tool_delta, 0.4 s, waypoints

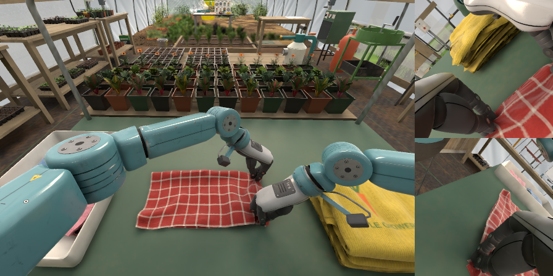R 141 436 206, -3 100 0, -100 -3 0, 0, tips 14 47 123, 22 51 126, 2 48 125. L 144 435 339, 2 100 0, -100 2 0, 0, tips 13 -45 125, 22 -55 127, 3 -45 124. Base. Head 0 40. Camera 452, 0 64 77, 100 0 0

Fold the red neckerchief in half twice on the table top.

R500502491503500499500t505528485i497478489m504489494 L499503493498500500500t506464482i496529486m502507495 B500500500
